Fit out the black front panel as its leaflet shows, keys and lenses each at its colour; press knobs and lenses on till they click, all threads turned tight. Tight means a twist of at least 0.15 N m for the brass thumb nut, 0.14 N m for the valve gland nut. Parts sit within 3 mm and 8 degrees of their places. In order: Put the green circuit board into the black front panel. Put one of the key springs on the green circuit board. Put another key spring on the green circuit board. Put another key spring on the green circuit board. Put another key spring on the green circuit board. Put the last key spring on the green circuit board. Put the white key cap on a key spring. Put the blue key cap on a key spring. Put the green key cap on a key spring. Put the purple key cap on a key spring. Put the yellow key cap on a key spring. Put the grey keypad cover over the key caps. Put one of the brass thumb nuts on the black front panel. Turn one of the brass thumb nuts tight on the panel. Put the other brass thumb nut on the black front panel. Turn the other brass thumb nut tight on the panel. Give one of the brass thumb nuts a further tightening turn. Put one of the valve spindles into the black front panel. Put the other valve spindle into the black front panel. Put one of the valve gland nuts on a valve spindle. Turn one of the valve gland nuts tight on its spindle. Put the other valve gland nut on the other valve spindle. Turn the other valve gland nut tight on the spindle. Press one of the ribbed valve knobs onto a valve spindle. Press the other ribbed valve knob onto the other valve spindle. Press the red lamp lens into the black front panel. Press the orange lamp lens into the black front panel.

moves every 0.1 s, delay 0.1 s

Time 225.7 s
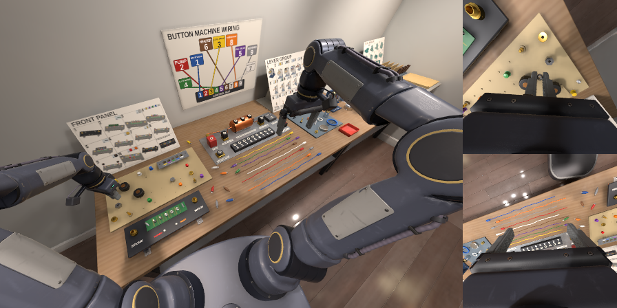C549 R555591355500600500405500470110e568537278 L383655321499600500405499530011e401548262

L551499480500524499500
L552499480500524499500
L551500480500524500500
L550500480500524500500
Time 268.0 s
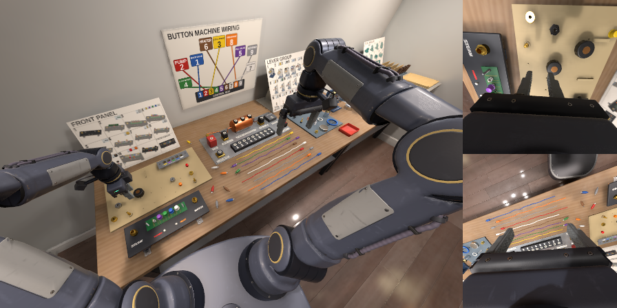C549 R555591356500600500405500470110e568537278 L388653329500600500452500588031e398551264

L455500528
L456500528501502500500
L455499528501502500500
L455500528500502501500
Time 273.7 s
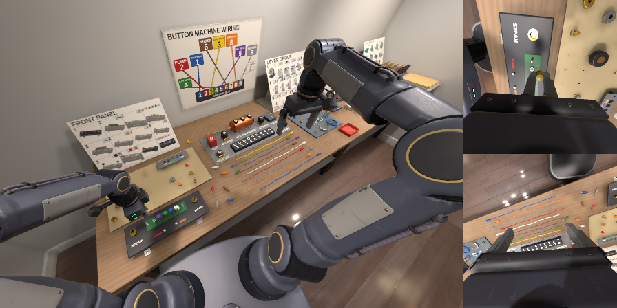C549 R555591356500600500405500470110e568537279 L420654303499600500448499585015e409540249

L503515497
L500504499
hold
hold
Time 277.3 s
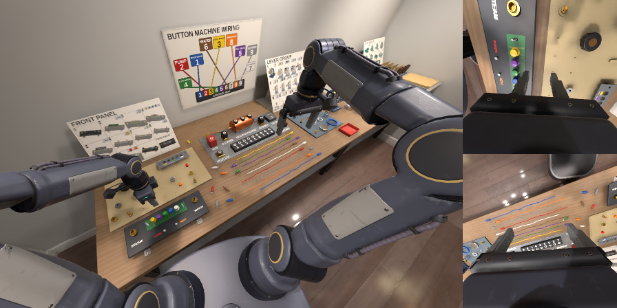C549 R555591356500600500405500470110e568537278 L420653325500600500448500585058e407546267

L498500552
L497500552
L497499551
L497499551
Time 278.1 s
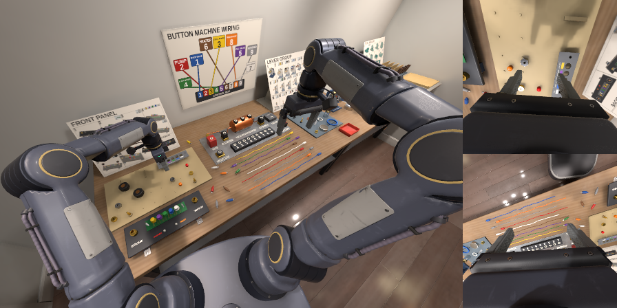C549 R555591355500600500405500470110e568537278 L418653371500600499447501585072e412570299

L498514542
L498525531
L498527518
L499523507
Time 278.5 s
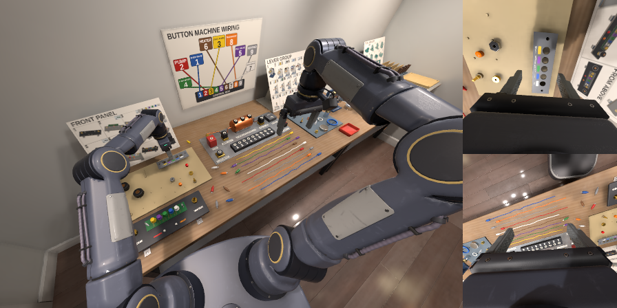C549 R555591355500600500405500470110e568537278 L417660387501600499447501585072e418588311

L499513501
hold
hold
hold
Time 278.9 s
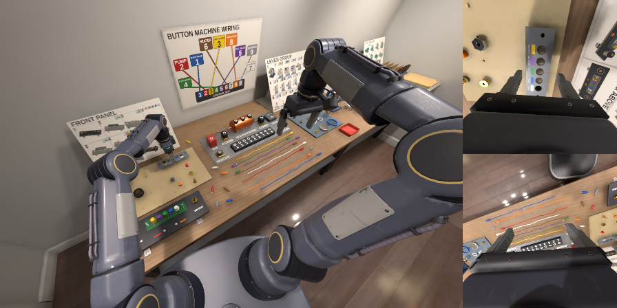C549 R555591355500600500405500470110e568537278 L417665388500600500447500585072e418590312

hold
hold
L500499498
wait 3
L501506497500499500500
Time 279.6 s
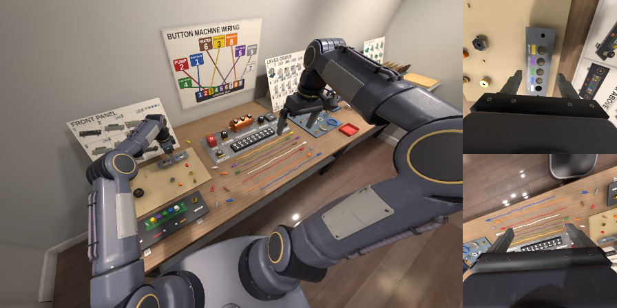C549 R555591355500600500405500470110e568537278 L417665388500600500447500585072e418589311

L503514495
L502517496500499501500
L500514498
L500508499
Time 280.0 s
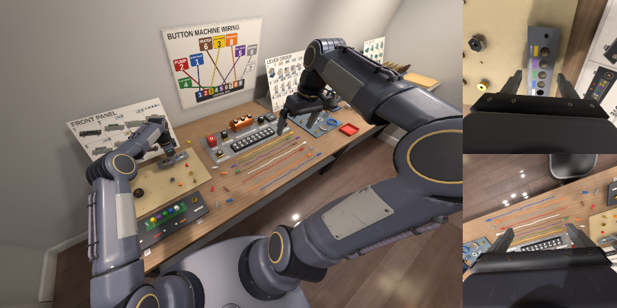C549 R555591355500600500405500470110e568537278 L417671387499600500446500584072e417591312

hold
hold
L500499499500500500460
L500499499500500500460
L500499499500500500460
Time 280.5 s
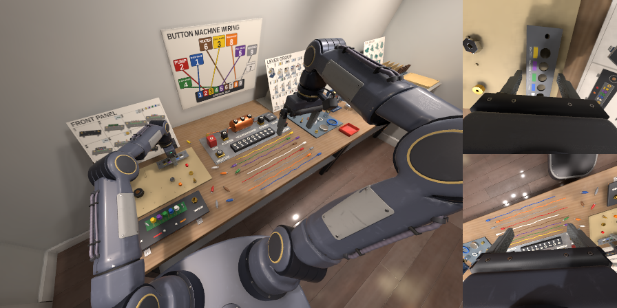C549 R555591355500600500405500470110e568537278 L417672387499600500446500584072e418591312

hold
L500499499500500500460
L500499499500500500490
L500499498501500500490
L500499498501500500490
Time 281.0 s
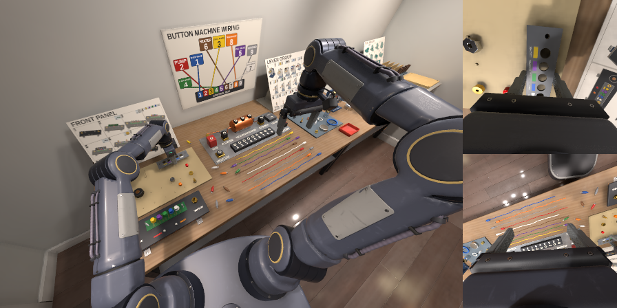C549 R555591355500600500405500470110e568537278 L418672387499600500446500584053e417591312

hold
hold
hold
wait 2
L500486499
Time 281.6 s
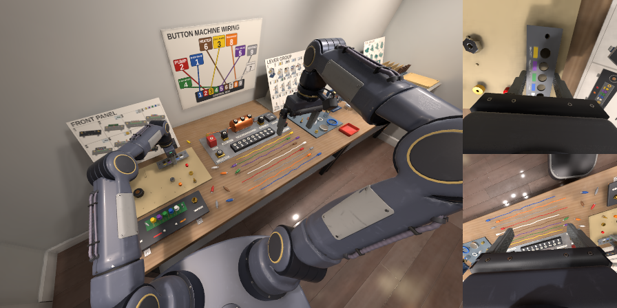C549 R555591355500600500405500470110e568537278 L417672387499600500446499584053e417590312

L500471498
L501459494
L502456486
L504463472
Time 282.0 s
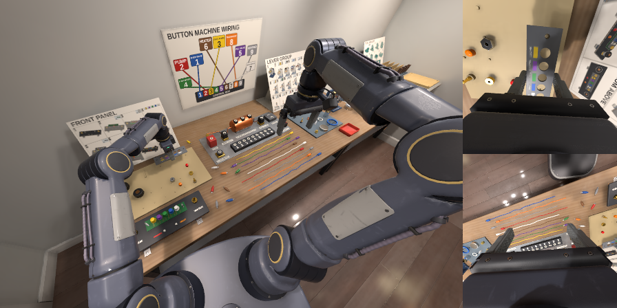C549 R555591355500600500405500470110e568537278 L418657385499600501446499584053e417581307

L507474460499501499500
L508486452
L508495449
L508499447
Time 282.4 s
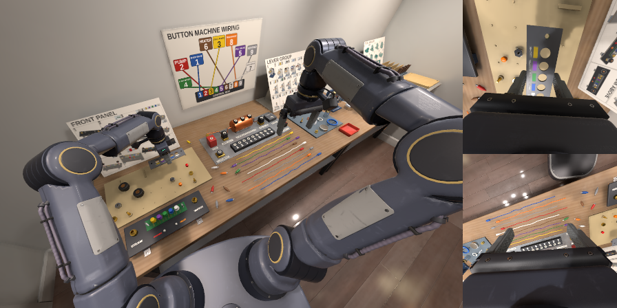C549 R555591355500600500405500470110e568537278 L421650366500600500446500584053e412563293

L509500448e491473466
L509499449e492477467
L509499448
L509499449
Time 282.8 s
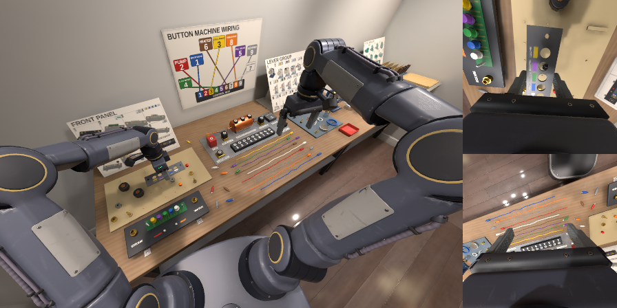C549 R555591355500600500405500470110e568537278 L425650344500600500446500584053e409552278

L509499449
L509500449500501500500
L509500449
L508499450
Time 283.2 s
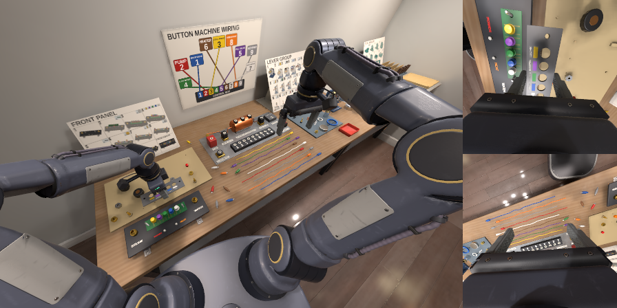C549 R555591355500600500405500470110e568537278 L429650322499600501447499585053e410544263

L508500452
L506507466
L504513481
L501512493
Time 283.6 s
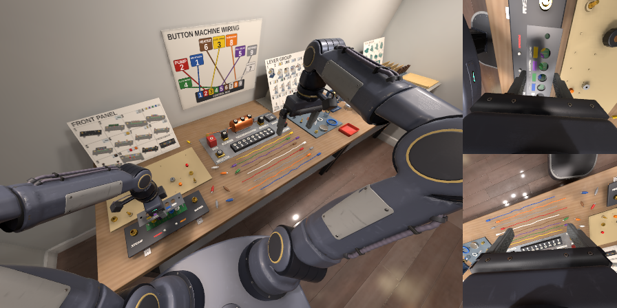C549 R555591356500600500405500470110e568537279 L431653308500600501447499585053e411541255

L500508497
hold
L500500499
hold
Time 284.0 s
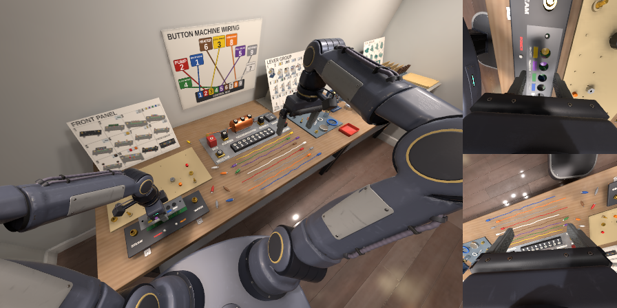C549 R555591356500600500405500470110e568537278 L431656307500600500447500585053e411541256

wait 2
L500501499
L500504499
L500507499
L500508499
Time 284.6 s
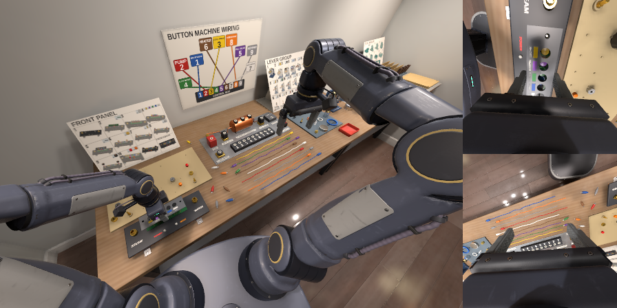C549 R555591356500600500405500470110e568537278 L431657307500600500447500585053e410542258

hold
hold
hold
L500502500501501500500
L499504501502500501500
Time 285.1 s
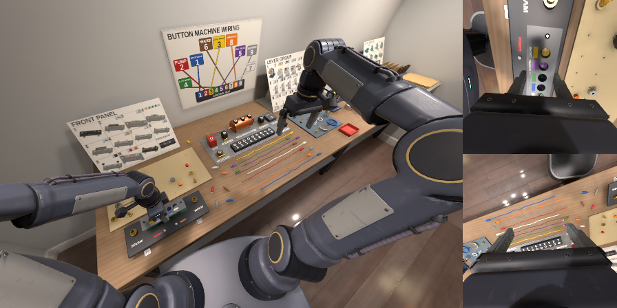C549 R555591356500600500405500470110e568537278 L431659307500600500447499585053e410542259

L499504501503500502500
L500504501
L499507501502500501500
L499509501
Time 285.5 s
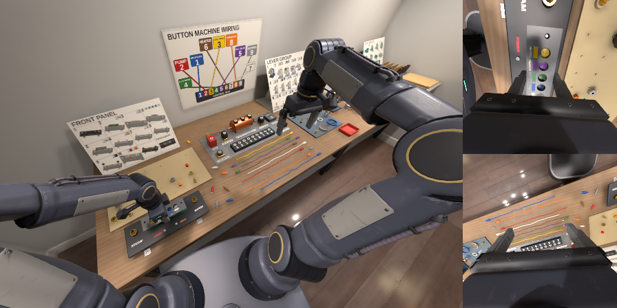C549 R555591356500600500405500470110e568537279 L431661308498600503448496585053e411542261

L499506501
L499505501
hold
hold
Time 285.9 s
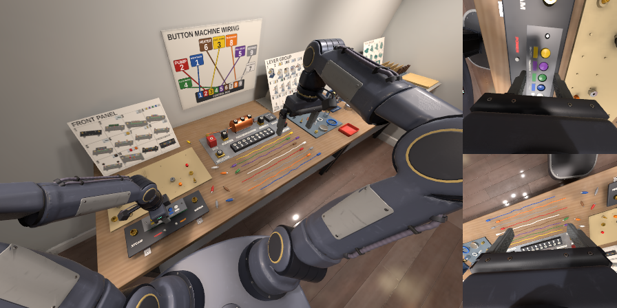C549 R555591356500600500405500470110e568537279 L431662308498600504448495585053e411543261

L499500501499500500500
L500496501
L500500501
L500505501
